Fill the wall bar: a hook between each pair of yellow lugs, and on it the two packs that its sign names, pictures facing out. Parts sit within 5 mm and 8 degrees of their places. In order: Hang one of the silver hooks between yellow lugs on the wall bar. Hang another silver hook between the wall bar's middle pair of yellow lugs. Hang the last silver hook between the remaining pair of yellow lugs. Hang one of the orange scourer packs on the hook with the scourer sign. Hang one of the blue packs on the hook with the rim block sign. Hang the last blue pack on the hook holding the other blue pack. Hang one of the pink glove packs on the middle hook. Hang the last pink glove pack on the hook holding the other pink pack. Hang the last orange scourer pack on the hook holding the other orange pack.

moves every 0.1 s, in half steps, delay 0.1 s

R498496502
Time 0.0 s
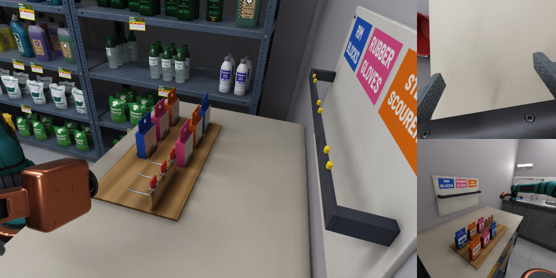C533 R428590291500600500488500599110

R502494514500502498500
R506488533499504494500
R515480562498508486500
R521472587498512482495
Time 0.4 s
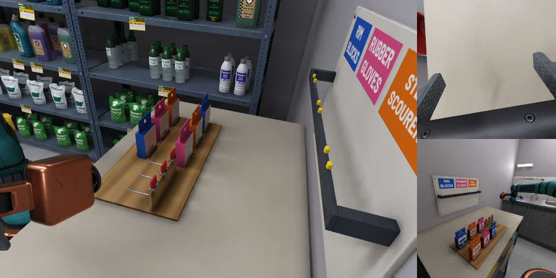C533 R429589295502600500489500599110

R527466606498516477500
R531464613499516475493
R531464615498516475500
R530464615499516475490
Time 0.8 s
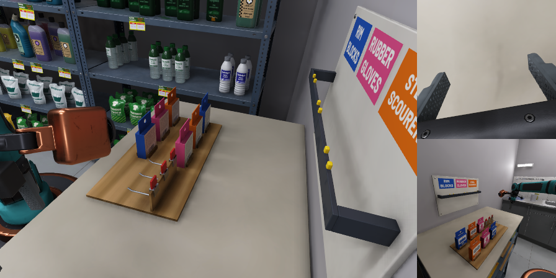C533 R434583313515599498499502600098

R530464614498516476500
R529464614499516476487
R530464613498516475500
R531462614499516473484
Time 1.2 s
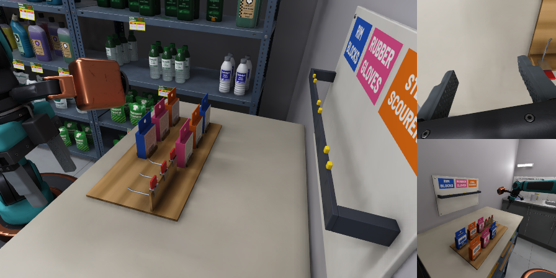C533 R440578333529596494510503599075

R531462613499516475500
R529462613500516475487
R527464607499514477500
R524468597499512478494
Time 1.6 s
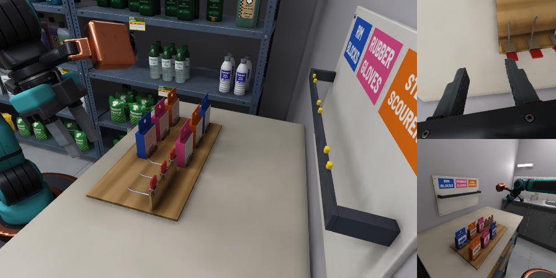C533 R445571353542590490520502598046

R520474578499510483500
R514480556500508486500
R507486533
R502492516501502496500
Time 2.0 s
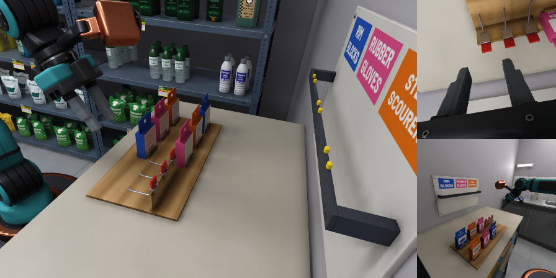C533 R449567366550585486527500596040

hold
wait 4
R497496501
hold
hold
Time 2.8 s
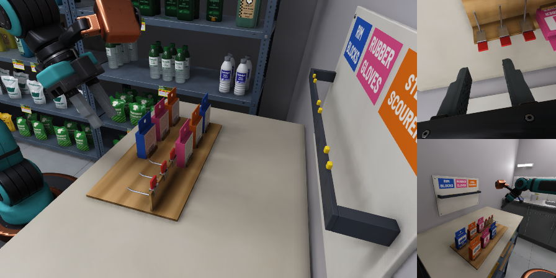C533 R449567367551585486527500596040

hold
R497498501 E497500
E480500
E451501
E415501
E384502
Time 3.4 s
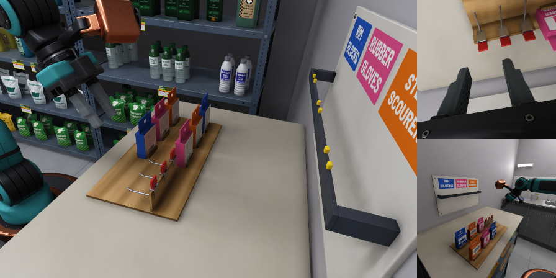C533 R449567367551585486527500596040

E366502
E364502
E378501
E407501
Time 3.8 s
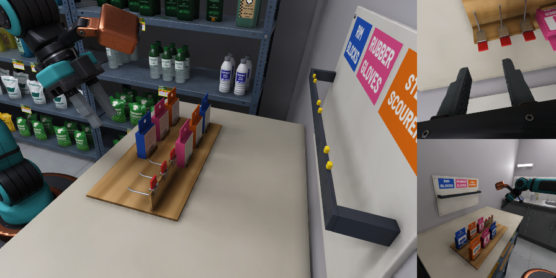C533 R449567367551585486527500596040

hold
hold
hold
hold
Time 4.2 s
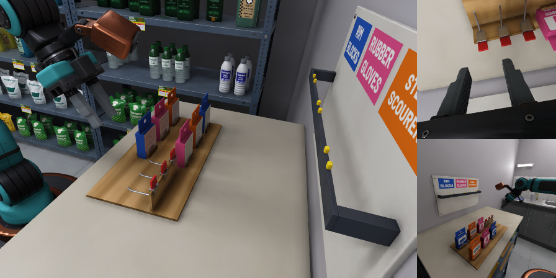C533 R449567367551585486527500596040

hold
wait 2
E503504
E521521
E551551
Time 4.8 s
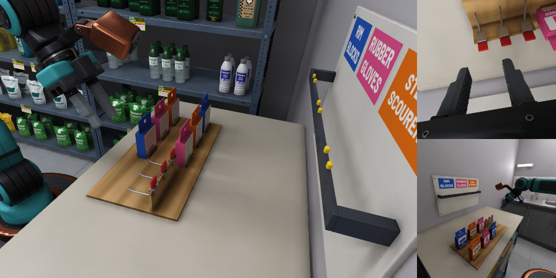C533 R449567367551585486527500596040

E587586
E618616
E638635
E643639
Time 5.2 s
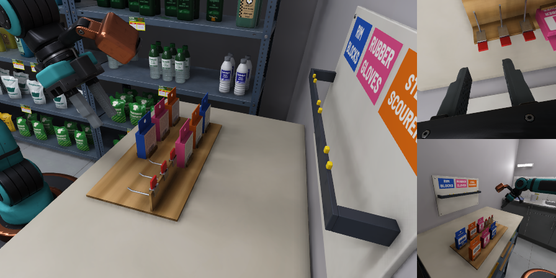C533 R449567367551585486527500596040

E632629
E606604
E569568
hold
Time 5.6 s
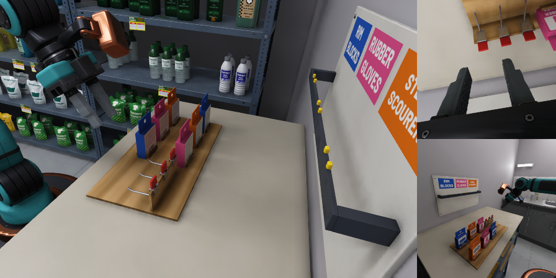C533 R449567367551585486527500596040

hold
hold
hold
hold
hold
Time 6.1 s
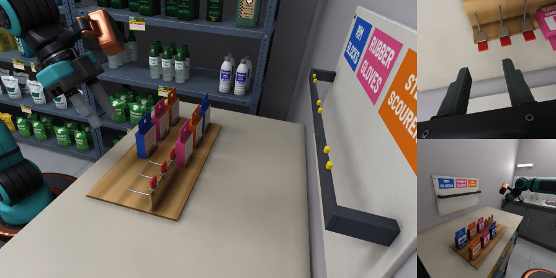C533 R449567367551585486527500596040

R508514496
R520534488
R539564478500500497500
R551582473
R553586471498500496500
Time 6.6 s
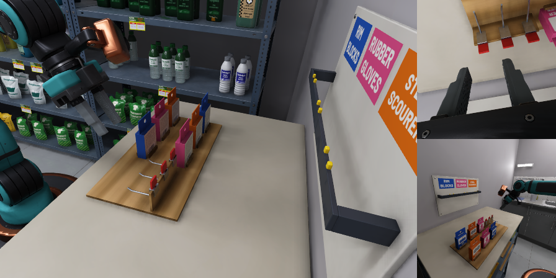C533 R452572365551585486527500596040

R549580473
R535558480
R524540487
R511518493
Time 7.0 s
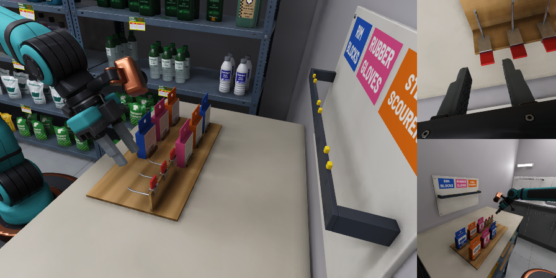C533 R462587360552584485527500596040

R504506498
hold
hold
hold
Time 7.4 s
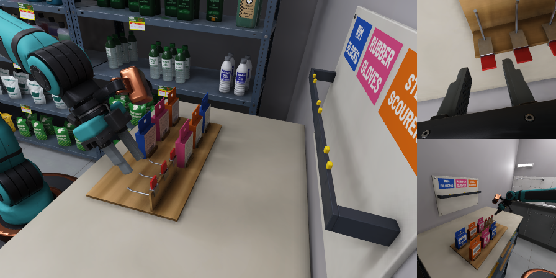C533 R463590360553584485527500596040

R514510496
R529524491
R546536486
R547538488498500499500
R540530490
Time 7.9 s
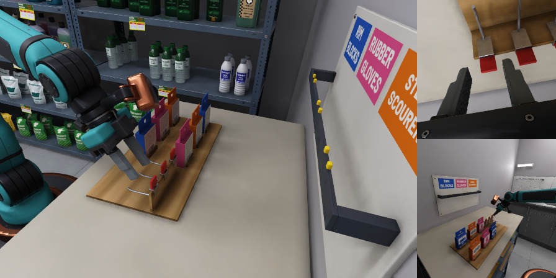C533 R468593358552584485527500596040

R529522493
R514510496
hold
hold
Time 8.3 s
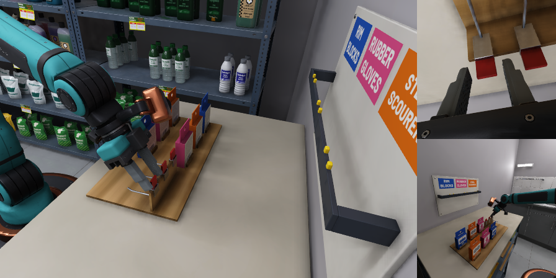C533 R474598356553584485527501596040

R499496502500500500460
R499498502
hold
hold
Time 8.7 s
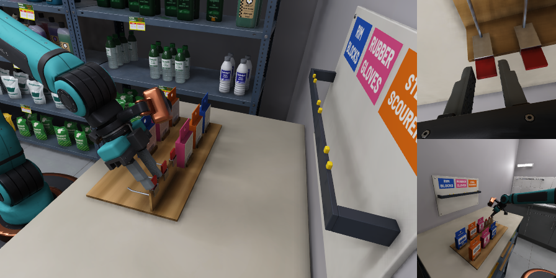C533 R474598356553584485527501596023

hold
hold
R499478502
R499456502
R499430502
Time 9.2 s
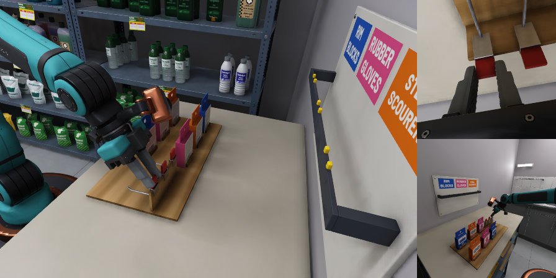C533 R474597356553584485527501596023

R497418500
R504400498
R514388496
R536386489
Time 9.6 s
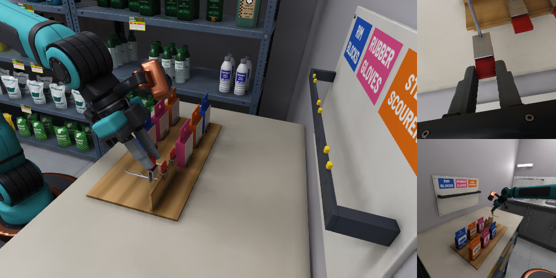C533 R475582356553584485527501596023

R557392483
R573400475500502500500
R579404475
R579404475
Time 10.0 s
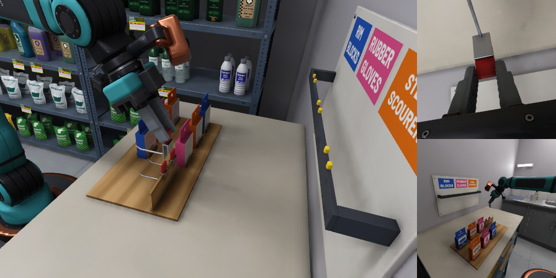C533 R485563353552584485528500596023

R580404475498502499500
R580402475
R581404476500502500500
R583408474500502500500
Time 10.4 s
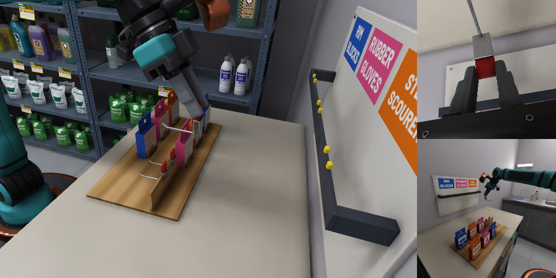C533 R500546348552584484529501596023

R587416472
R589438471500502497500
R588458472
R573480478
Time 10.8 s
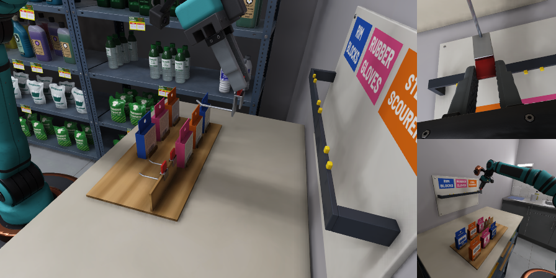C533 R515533343551584484530500595023

R552490485
R526496493
R508496499
hold
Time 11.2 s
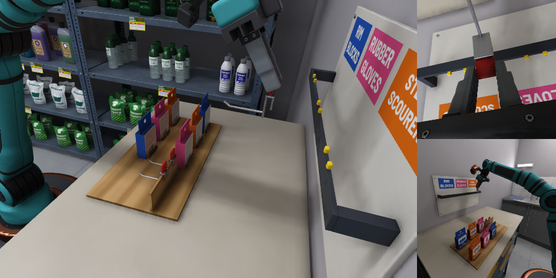C533 R525532340552584484530500595023

hold
hold
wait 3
R498494503
hold
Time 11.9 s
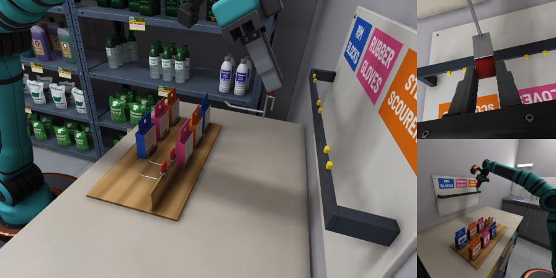C533 R525532340552584483530500595023

hold
hold
R507500485
R516504467
R528508446
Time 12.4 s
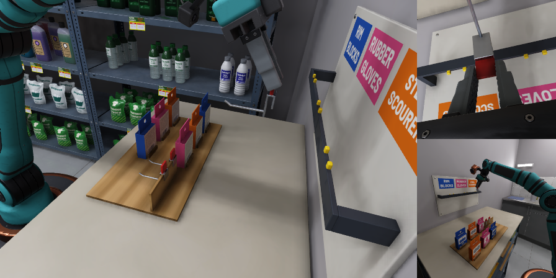C533 R525531340552584483530500595023

R533510437
R532508434499498502500
R532508434
R534508438
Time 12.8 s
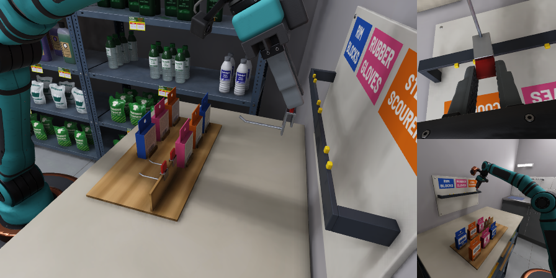C533 R531533329552584484530500596023

R533508442
R529506457
R527506473
R522508489
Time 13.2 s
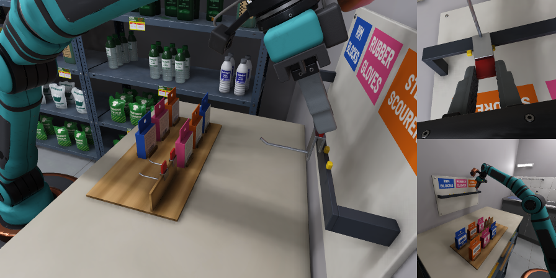C533 R537536318551584484529501596023

R514514496
R504520501
R498522503
R498524503
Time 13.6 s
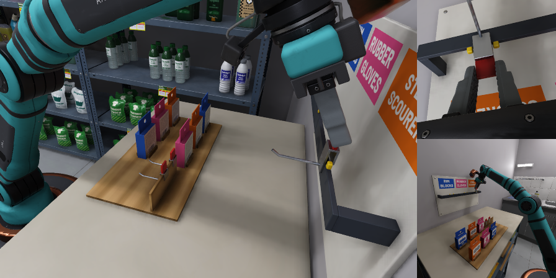C533 R540538316551584484529501596023

R496522502
R496514502
hold
hold
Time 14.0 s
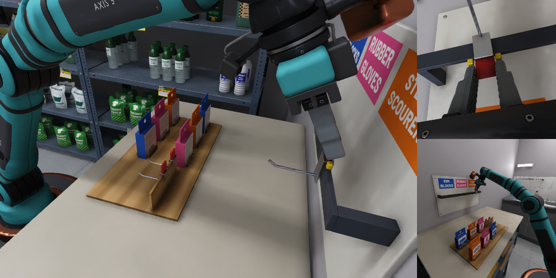C533 R540543316551584484529501596023

R498498503500500500517
hold
hold
hold
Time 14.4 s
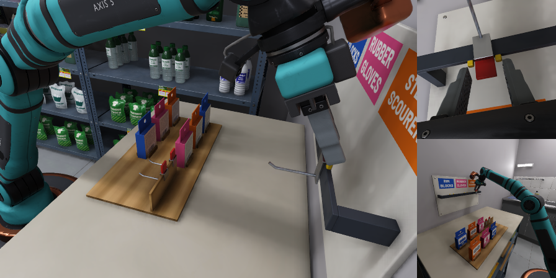C533 R540543316552584484529501596040

R495496503
R479494507
R462490513
R433484520
R418480526
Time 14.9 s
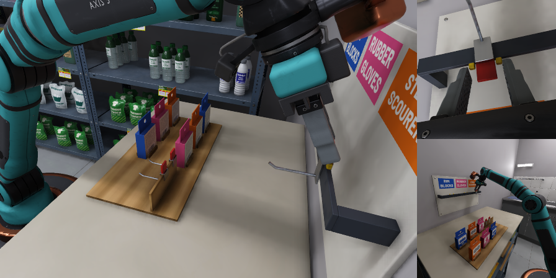C533 R538543317552584484529501596040

R422482525
R441486519
R468494511
R486496504
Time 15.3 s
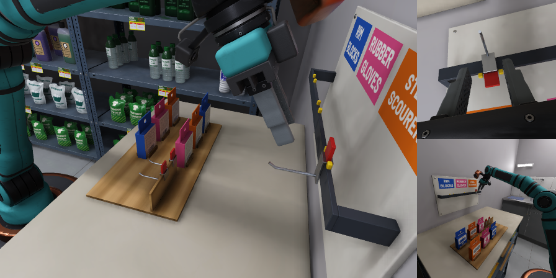C533 R525540321552584484529501596040

hold
hold
hold
R482510516
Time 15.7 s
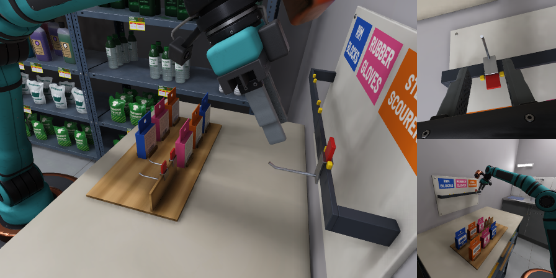C533 R523540321552584484529501596040

R465524531
R442544554
R426554567
R417566575500498500500
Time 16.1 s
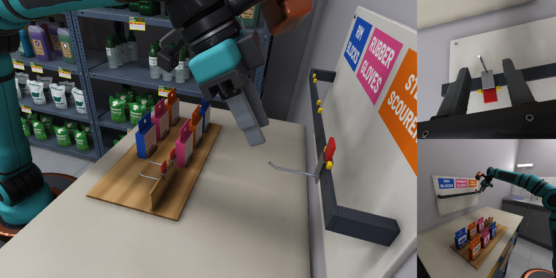C533 R517546327552584484529501596040

R415568578
R415570578
R416570578
R416568578500498500500
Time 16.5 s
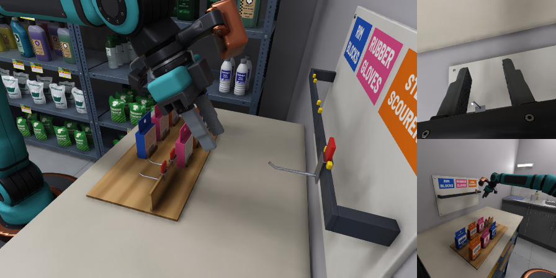C533 R503558341552584484528501596040

R416568578
R415568578
R415570578
R415570577
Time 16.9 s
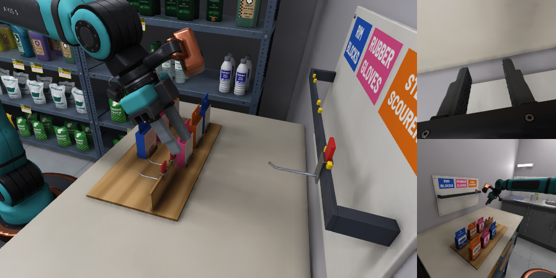C533 R488571354553584484527501596040

R416568576
R423564571503498500500
R429558563
R445544550
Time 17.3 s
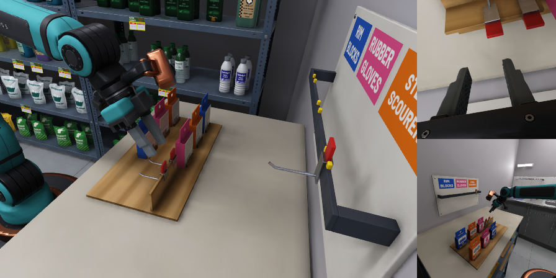C533 R474584367553583485527500596040

R460530537
R477514520
hold
hold
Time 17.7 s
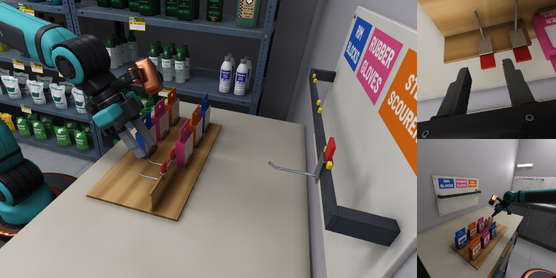C533 R467589373553584485527500596040

hold
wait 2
R514510496
R531524492
R546538487
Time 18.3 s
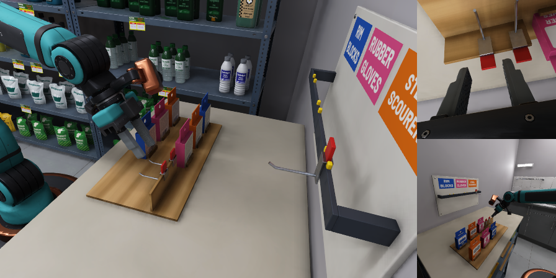C533 R468590373553584485527500596040

R549540487
R539532489
R528522492
R514510496498500499500
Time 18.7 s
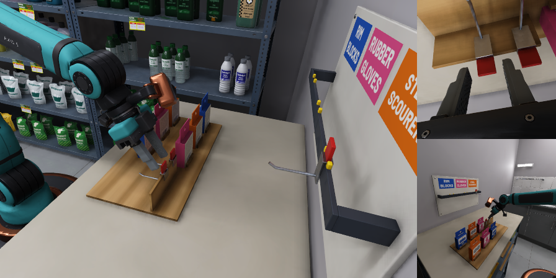C533 R476597371553584486527500596040

hold
hold
R499496502500500500460
hold
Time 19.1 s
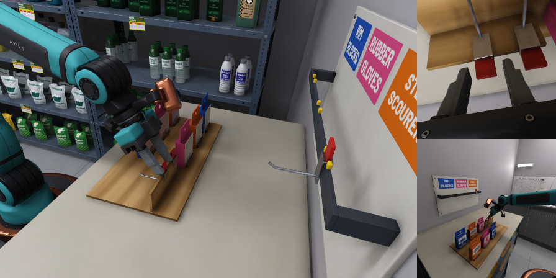C533 R478598370553584485527500596040

R499498502
hold
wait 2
R497478500
R497456500
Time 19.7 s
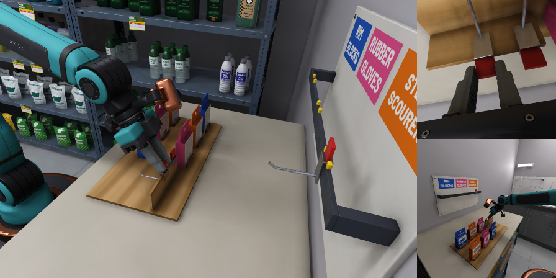C533 R478598370553584485527500596023

R497432500
R499420502
R507404501
R517392499
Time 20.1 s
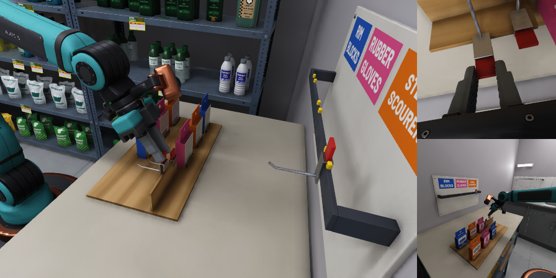C533 R478589370553584485527500596023

R545394494
R570406489
R591418486
R597422485500502500500
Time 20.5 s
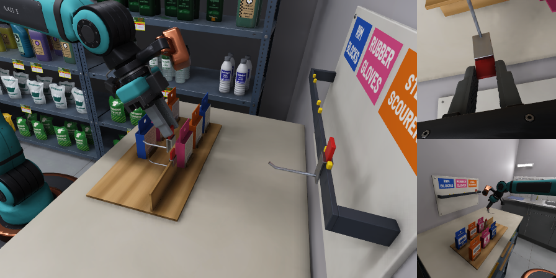C533 R485571369552584485527500596023

R597422485
R597422485
R598422485
R598422485498500499500
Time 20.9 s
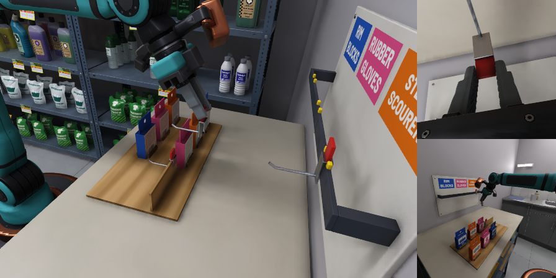C533 R502557366552584485528500596023

R598422485
R598424485498502499500
R599428483
R602436482
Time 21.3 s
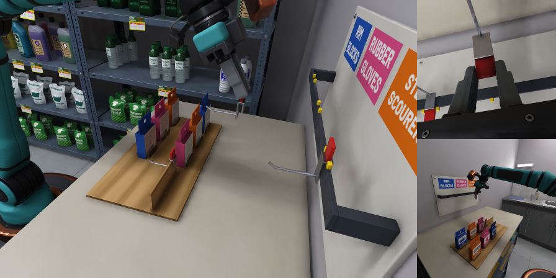C533 R520544363552584484528501596023

R599452479
R592468479500500500500
R571484482
R550492489
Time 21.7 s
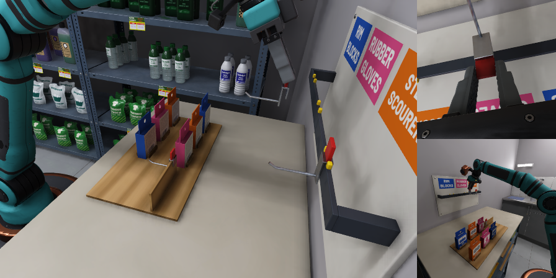C533 R538535359551584484529501596023

R525496494
R508494499
hold
hold
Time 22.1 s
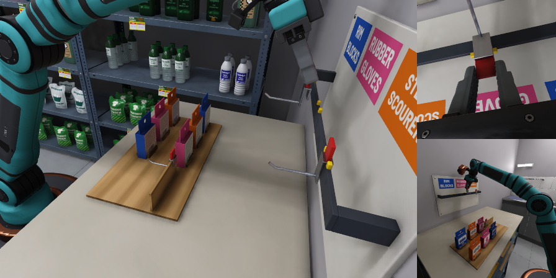C533 R545535358551584484529501596023

hold
R512500494
R526502487
R535508485500502500500
R530510488
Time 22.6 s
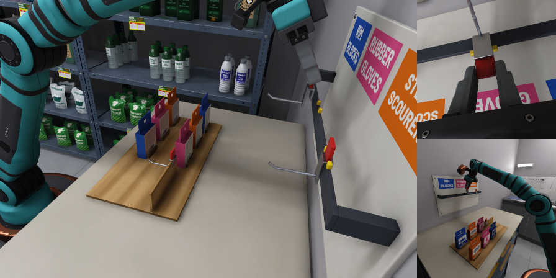C533 R547535356551584484528501596023

R519512495
R507512498
R502520501
R498524503
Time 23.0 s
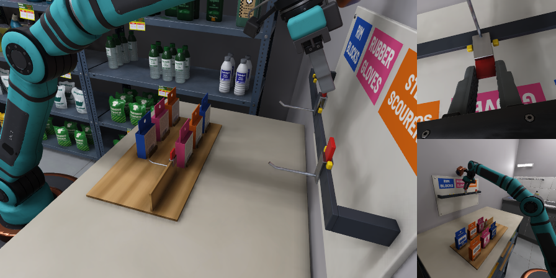C533 R552537355551584484529501596023

R498524503
R496520502
R496512502
hold
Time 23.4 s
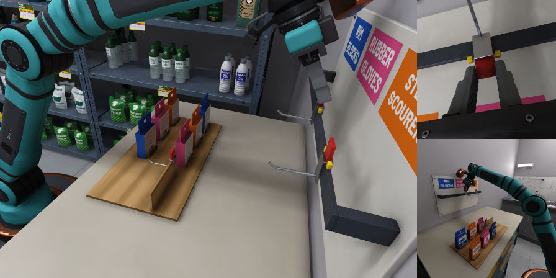C533 R552542355551584484529501596023

hold
hold
R499498502500500500517
hold
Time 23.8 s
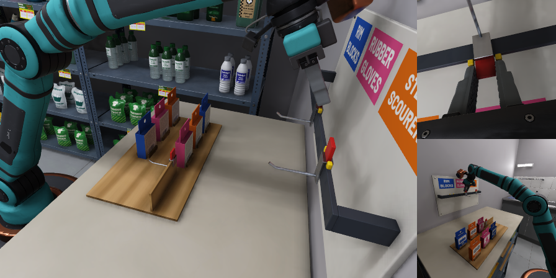C533 R552543355551584484529501596023

hold
R496496502
R492496504
R478494508
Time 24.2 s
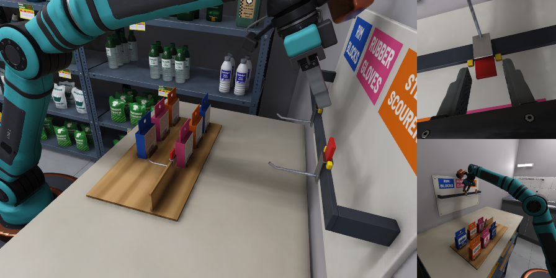C533 R552543355551584484529501596040

R460490515
R435484520
R419480525
R423482523
